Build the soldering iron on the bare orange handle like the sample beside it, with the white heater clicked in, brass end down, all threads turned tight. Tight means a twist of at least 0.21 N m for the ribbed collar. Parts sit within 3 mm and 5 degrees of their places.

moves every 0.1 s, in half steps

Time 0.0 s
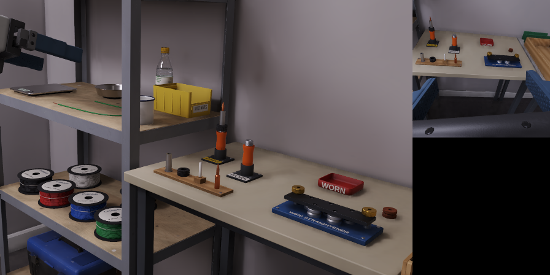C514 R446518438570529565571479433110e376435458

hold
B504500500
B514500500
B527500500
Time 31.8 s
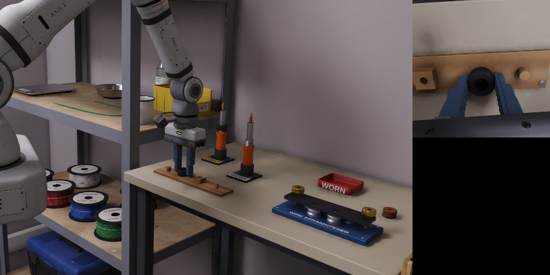C514 R491606564500600500423500564033e451471530

R506472502500484500500
R516442505500462500500
R530416507500432500500
R540406509500410500500
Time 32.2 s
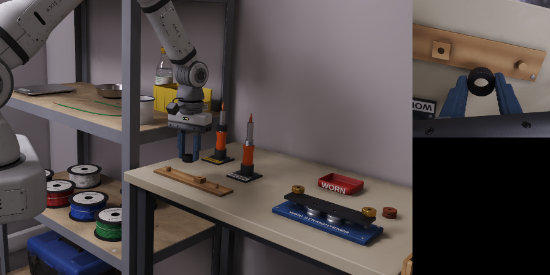C514 R495594565500600500406500534033e448466526

R546402511500398500500
R548402512500394500500
R552408513500392500500
R559416513500392500500
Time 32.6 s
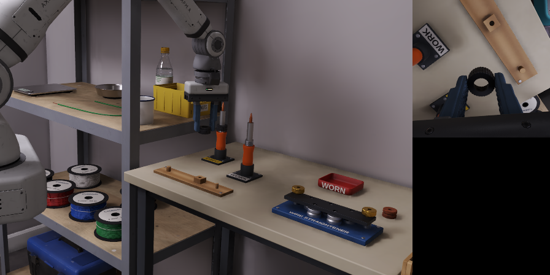C514 R505574568500600500408500460033e446461521

R570428516500394500500
R579436520498396499500
R590448523500402497500
R594460524501412498500
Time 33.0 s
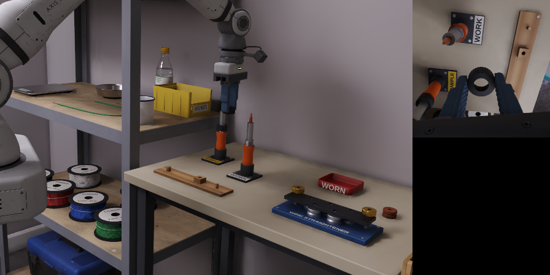C514 R522561572500600500457500410033e451466522

R578476519500432500500
R555488513500454500500
R527496507501478498500
hold
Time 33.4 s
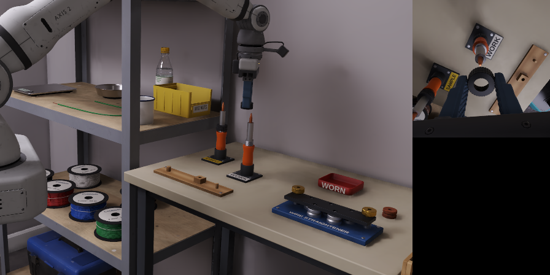C514 R532559574500600500484500401033e458474524

hold
R499500502500500500500
R500500500
R501500498
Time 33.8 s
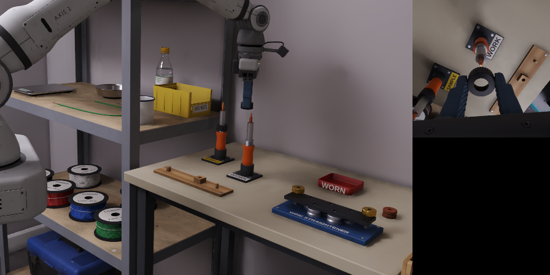C514 R532559574500600500484500401033e458474524

R512510497
R522522496
R520540497
R508546499
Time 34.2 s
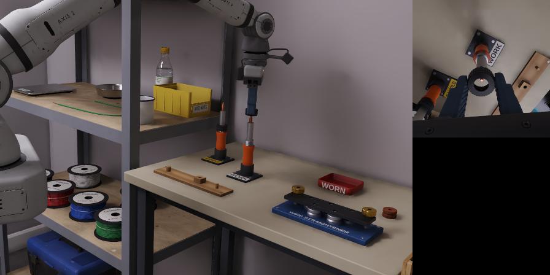C514 R535565574500600500484500401033e461478525

R501540498
R500528500
R500520500
R498516499500496500500
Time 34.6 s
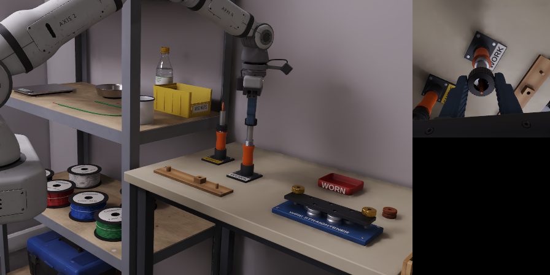C514 R535571574500600500484500401033e462480525

R498510499500472500500
R500508500500446500500
R500510500500430500500
R500510500500430500500
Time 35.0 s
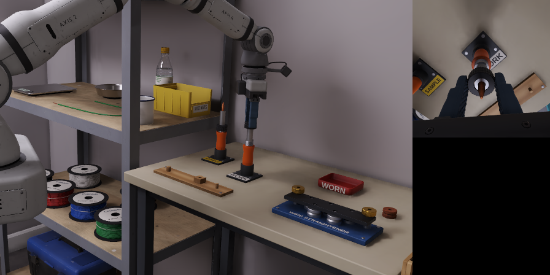C514 R535573574500600500522500402033e463481526

R498506499500454500500
hold
hold
R500498500
R500500500
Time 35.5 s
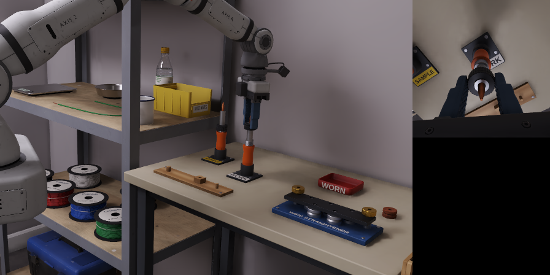C514 R535573574500600500535500406033e463481526

R500514500
R500528500
R500534500
R500530500
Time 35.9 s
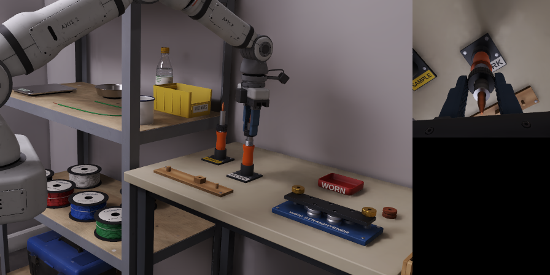C514 R535579574500600500535500406033e464483527

R498520499500506500500
R498512499500518500500
R500510500501538498500
R500510500500558500500
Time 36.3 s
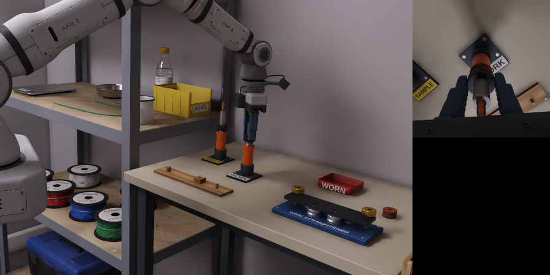C514 R535582574500600500517500401033e465484527

R500508500500574500500
R500508500500586500500
R500506500500600500500
R500502500500614500500
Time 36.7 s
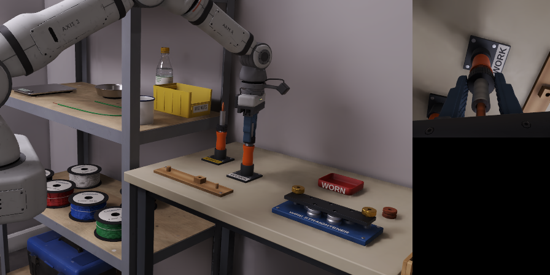C514 R535583574500600500454500411033e465485527

R500502500500620500500
R500502500500622500500
R500502500500622500500
R500502500500622500500
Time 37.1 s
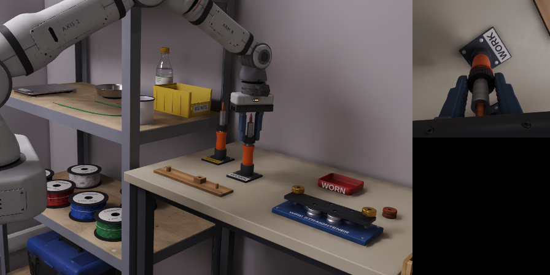C514 R535583574500600500403500478033e465485527

R500502500500622500500
R500502500500622500500
R500502500500624500500
R500502500500624500500
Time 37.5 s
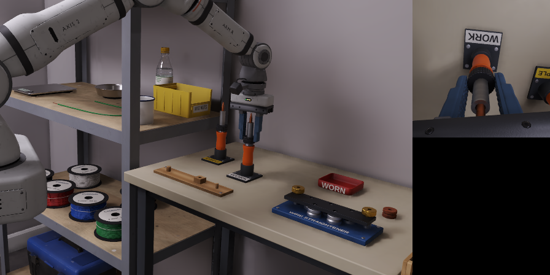C514 R535583574500600500420500561033e465485527

R500502500500622500500
R500502500500622500500
R500502500500622500500
R500502500500622500500
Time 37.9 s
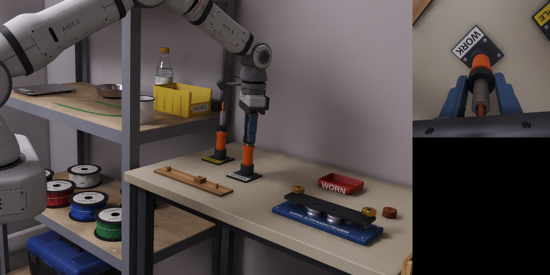C514 R535583574500600500494500600033e465485527

R500502500500622500500
R500502500500622500500
R500502500500622500500
R500502500500624500500
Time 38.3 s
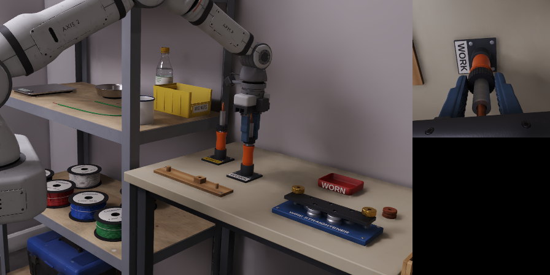C514 R535583574500600500573500569033e465485527

R500502500500624500500
R500502500500622500500
R500502500500622500500
R500502500500622500500
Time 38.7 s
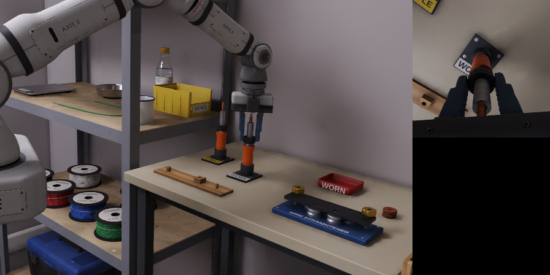C514 R535583574500600500599500489033e465485527

R500502500500622500500
R500502500500614500500
R500502500500574500500
R500502500500530500500
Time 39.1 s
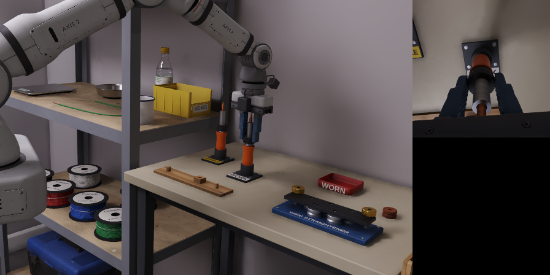C514 R535583574500600500572500431033e465485527

R500500500500506500500
hold
hold
R500502500500500500510
R500502500500500500508
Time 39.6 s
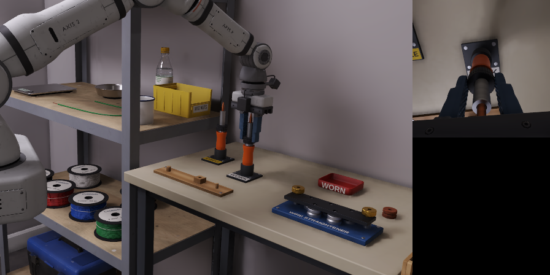C514 R535583574500600500571500430034e465485527

hold
R500500500
R500498500500492500500
R500498500500450500500
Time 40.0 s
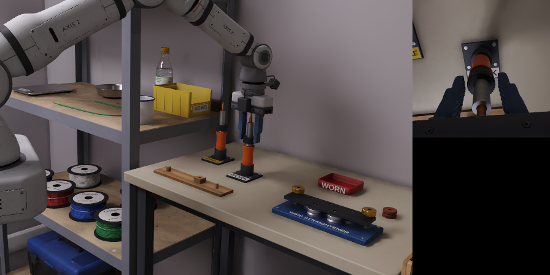C514 R535583574500600500575500434041e465485527

R500498500500406500500
R500498500500382500500
R500496500500376500500
R500496500500374500500
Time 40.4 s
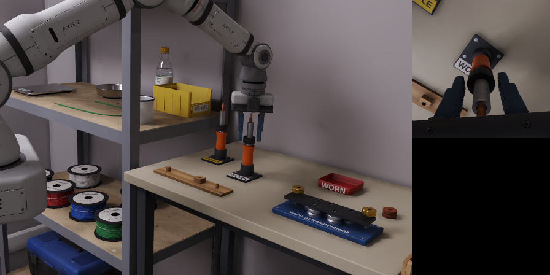C514 R535583574500600500599500511041e465485527

R500498500502374501500
R500500500502376501500
R500500500500376500500
R500498500501376498500
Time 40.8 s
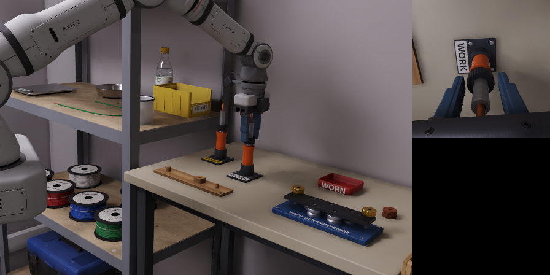C514 R535583574500600500554500584041e465485527

R498498499500376500500
R498500499500376500500
R500500500500374500500
R500500500500374500500
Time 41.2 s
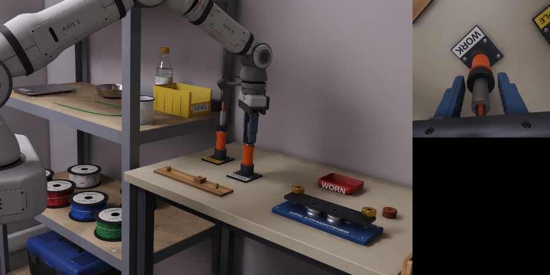C514 R535583574500600500469500595041e465485527

R500498500500376500500
R500500500500376500500
R500500500500376500500
R498500499500376500500
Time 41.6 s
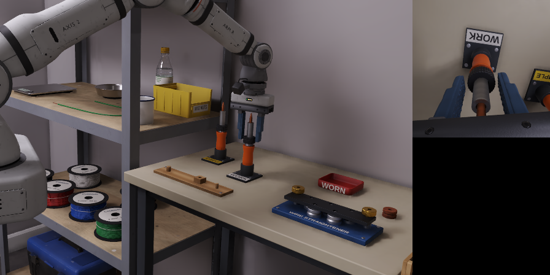C514 R535583574500600500407500537041e465485527

R498498499500376500500
R500498500501376498500
R500500500501376498500
R500500500500374500500
